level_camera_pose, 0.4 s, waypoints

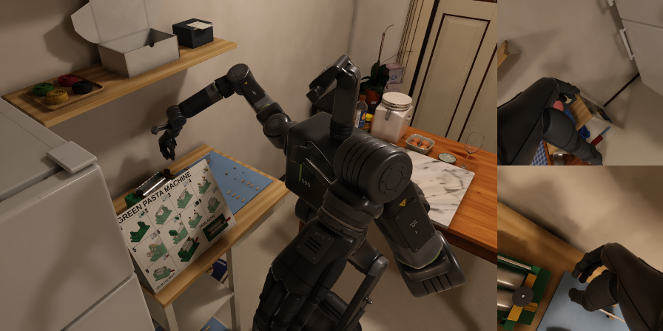R -362 936 1295, 14 97 -20, -73 24 64, 16, tips 16 31 125, 24 62 125, 6 62 125, -10 40 66, -21 39 60. L 58 468 296, 0 100 0, 77 0 63, 96, tips 15 12 123, 21 -106 124, 4 -106 125, -13 -107 122, -28 -104 102. Base. Camera 1090, -1 61 79, 100 2 0
R409734574514597480427524564016t500500500i500500500m500500500r500500500l500500500 L514617324500600500577500563096t500500500i500500500m500500500r500500500l500500500 B500500500

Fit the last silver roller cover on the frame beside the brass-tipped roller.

R436749601511599490424515563016i499500500 L515617324500600500577500563096
